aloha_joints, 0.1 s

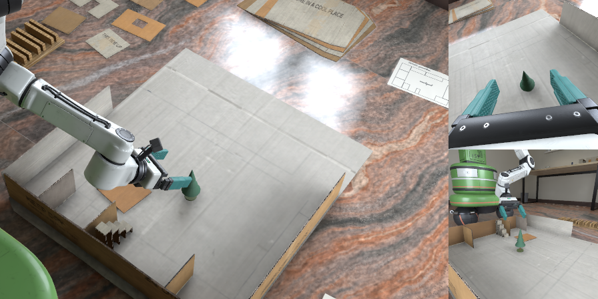R joints 109 -36 -31 101 42 -54 90, 634 -161 170, 79 -25 -56, -31 -95 0, 94. Torso joints 11. Camera -175 -766 1466, 55 32 -77, 58 -81 8
[1.904, -0.621, -0.548, 1.766, 0.741, -0.935, 1.574, 1.00, 0.011]

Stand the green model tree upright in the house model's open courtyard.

[1.888, -0.660, -0.529, 1.861, 0.712, -0.983, 1.609, 1.00, 0.011]
